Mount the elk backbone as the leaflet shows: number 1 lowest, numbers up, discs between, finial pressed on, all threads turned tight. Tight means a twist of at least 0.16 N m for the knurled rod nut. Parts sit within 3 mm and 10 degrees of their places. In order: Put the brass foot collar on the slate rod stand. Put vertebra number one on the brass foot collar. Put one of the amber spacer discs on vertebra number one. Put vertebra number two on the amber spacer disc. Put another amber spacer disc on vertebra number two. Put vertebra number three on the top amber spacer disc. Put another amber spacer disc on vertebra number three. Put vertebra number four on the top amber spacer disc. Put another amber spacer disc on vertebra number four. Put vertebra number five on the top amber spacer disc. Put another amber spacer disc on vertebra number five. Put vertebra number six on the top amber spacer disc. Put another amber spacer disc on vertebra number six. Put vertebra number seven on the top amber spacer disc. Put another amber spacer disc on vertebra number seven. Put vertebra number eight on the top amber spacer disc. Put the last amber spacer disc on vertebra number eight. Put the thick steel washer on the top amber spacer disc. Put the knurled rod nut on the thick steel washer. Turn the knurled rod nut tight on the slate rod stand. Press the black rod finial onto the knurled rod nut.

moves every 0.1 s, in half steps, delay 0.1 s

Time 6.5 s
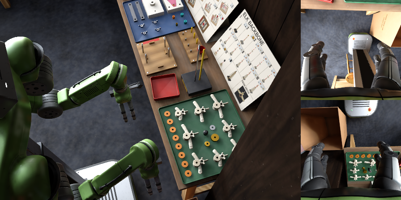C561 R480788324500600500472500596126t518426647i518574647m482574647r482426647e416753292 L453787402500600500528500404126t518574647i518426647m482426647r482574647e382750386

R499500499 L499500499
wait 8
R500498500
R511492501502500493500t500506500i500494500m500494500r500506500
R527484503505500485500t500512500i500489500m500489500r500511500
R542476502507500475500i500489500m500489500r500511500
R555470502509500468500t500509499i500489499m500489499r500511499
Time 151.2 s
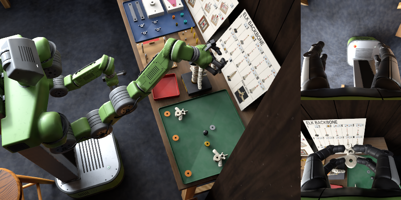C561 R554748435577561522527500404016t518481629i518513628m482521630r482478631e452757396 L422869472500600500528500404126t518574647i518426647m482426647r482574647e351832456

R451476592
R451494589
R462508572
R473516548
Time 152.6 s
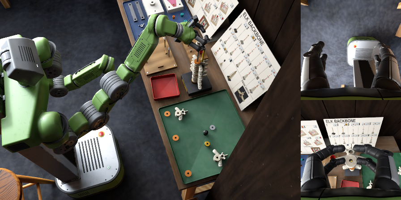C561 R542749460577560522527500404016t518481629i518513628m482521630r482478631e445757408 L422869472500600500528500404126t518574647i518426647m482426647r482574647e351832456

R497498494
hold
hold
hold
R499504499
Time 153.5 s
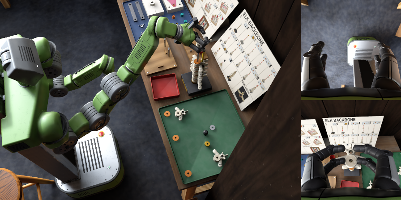C561 R542752459577560522527500404016t518481629i518513628m482521630r482478631e445761408 L422869472500600500528500404126t518574647i518426647m482426647r482574647e351832456

R497500497
hold
hold
R499520499
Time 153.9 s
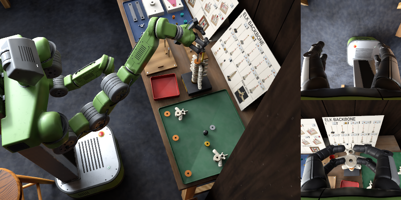C561 R542752459577560522527500404016t518481629i518513628m482521630r482478631e445761408 L422869472500600500528500404126t518574647i518426647m482426647r482574647e351832456

R499544499
R499568499e504576502
R499584499
R499590499
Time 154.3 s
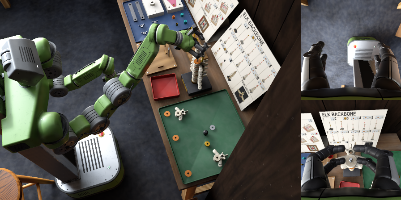C561 R542764460577560522527500404016t518481629i518513628m482521630r482478631e445771408 L422869472500600500528500404126t518574647i518426647m482426647r482574647e351832456

R497576497
R497560497
R500538497
R499518499t500498501i500504501m500496498r500504498
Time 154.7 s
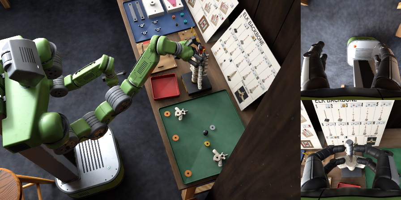C561 R542780459577560522527500404016t518481629i518513628m482521630r482478631e444788408 L422869472500600500528500404126t518574647i518426647m482426647r482574647e351833456

R499506499t500493501i500511502m500503499r500497499
Rt500491502i500515502m500507500r500493500
Rt500492502i500513502m500508500r500492500
hold
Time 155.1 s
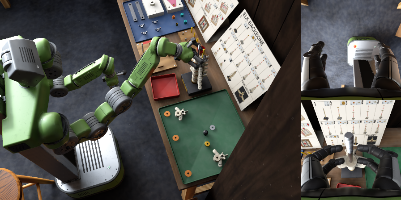C561 R542781460577560522527500404034t518474630i518524630m482525630r482475630e444788408 L422869472500600500528500404126t518574647i518426647m482426647r482574647e351833456

Rr500497500
R497500497m500503500
Rm500502501
hold
R496498498t500500499r500499501
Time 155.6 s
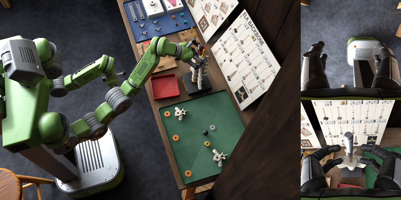C561 R542781459577560522527500404042t518471631i518529631m482530630r482471630e444788407 L422869472500600500528500404126t518574647i518426647m482426647r482574647e351833456

R478496493
R457492485500498500500t500504499i500497500m500498500r500502500
R442494468t500505500i500496500m500495500r500505500
R437504454500496500500i500496500
